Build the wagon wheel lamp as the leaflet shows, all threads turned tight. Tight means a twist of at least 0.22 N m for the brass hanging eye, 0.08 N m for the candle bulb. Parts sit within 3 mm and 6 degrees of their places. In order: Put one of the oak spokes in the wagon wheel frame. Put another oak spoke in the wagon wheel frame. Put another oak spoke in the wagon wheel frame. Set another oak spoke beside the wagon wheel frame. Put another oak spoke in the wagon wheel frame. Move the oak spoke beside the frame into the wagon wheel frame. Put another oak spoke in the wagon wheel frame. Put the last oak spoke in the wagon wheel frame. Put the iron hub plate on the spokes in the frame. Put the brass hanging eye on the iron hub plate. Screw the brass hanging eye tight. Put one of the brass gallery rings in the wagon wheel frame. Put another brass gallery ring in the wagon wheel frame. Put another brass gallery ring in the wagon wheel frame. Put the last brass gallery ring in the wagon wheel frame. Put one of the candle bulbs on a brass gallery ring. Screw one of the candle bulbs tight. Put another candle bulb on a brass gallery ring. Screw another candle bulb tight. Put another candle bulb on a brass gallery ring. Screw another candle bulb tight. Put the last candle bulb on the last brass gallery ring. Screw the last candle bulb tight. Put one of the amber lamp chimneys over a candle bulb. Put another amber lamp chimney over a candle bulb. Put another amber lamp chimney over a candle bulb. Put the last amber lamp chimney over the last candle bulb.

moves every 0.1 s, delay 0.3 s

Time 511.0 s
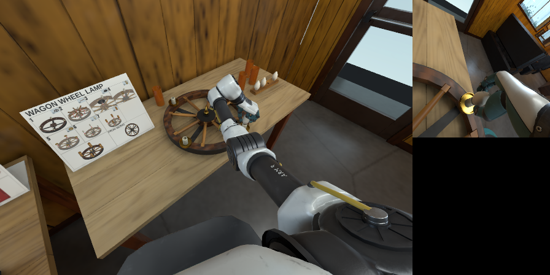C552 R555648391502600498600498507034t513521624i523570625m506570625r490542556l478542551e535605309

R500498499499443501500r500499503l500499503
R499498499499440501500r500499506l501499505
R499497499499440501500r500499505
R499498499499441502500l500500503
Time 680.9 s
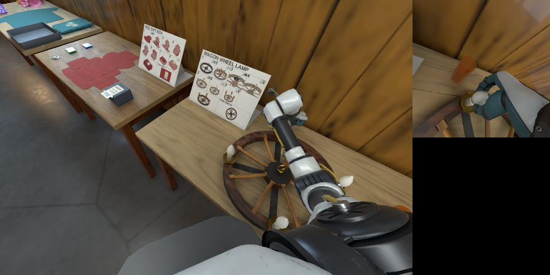C552 R601649381499600499592501540026t515525624i524566625m507567625r490542557l478542551e579614291

R500498498499534499500
R500498498500529499500t502511498i499495499m500495498
R500498497500524499500t502513497
R500498497500515499500t502512498
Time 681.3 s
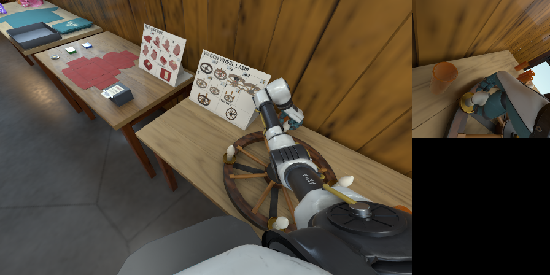C552 R601649381499600499597500474026t514525624i524566625m506567625r490543556l478542551e564605307

Rt502514497i499494498
Rt502515496i499493498m500494497
Rt502516496m500493497
Rt502515497m500494498
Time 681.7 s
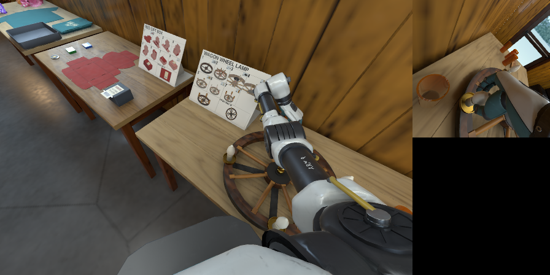C552 R601649380500600499582499443026t514525625i524566626m506567625r490543556l478542551e558593317

R500497498500497500500t501507499i499497499m500497499
R500497498500494500500t500499500i500501500m500501500
R500498498500486500500t500497500i500503500m500503500
R500498498500477500500t500496500i500505500m500505500
R499498498500470501500t500496500i500506500m500506500r500499502l500499501
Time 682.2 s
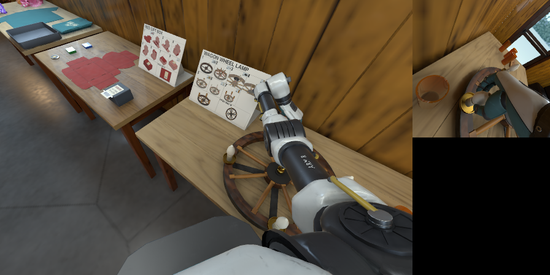C552 R601649380500600499583499444026t514525625i524566625m506567625r490543556l478542551e558593317

R499498498500465501500i500504500m500504500r500498506l501498505
R499498499500457501500t501499500r500498504l500499504
R499498499501450501500t501501500r500497504l500499503
R499498499501447501500r500498504l501498503
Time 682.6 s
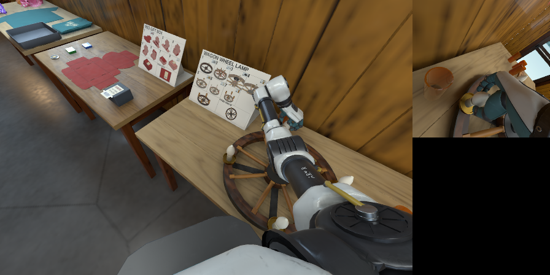C552 R601649380499600498597500475037t514520625i524572625m506572625r490543557l478541552e565607305

R498498499501446501500
R498498499500446501500l501499503
R498498499500446501500r500500502
R498498499501446501500
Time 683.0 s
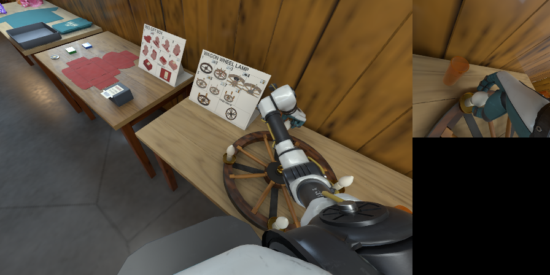C552 R601649381500600498591501541038t515520625i524573625m506573625r490539563l479539557e581614289

R499497500501447502500r500501501l500501501
R499497500501451502500r500501501
R499497500501455502500
R499498500501459502500
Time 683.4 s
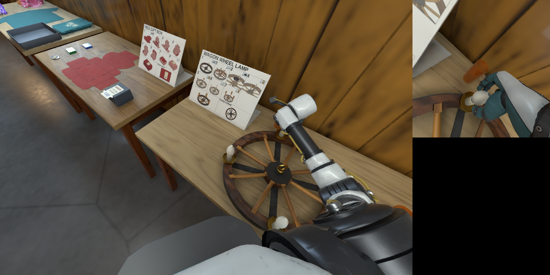C552 R601649381501600498547502588038t515520625i524573625m506573625r490539565l479538559e597609279

R500497500500462501500
R501497500500463501500
R500498500500463501500
R500498500501462501500
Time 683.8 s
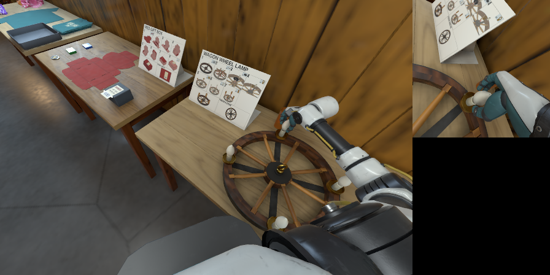C552 R600649380500600498477502597038t515520625i524573625m506573625r490540566l479539559e609594278

R498498499501463501500
R498497499500467501500
R498498499500473500500
R499498499500476500500
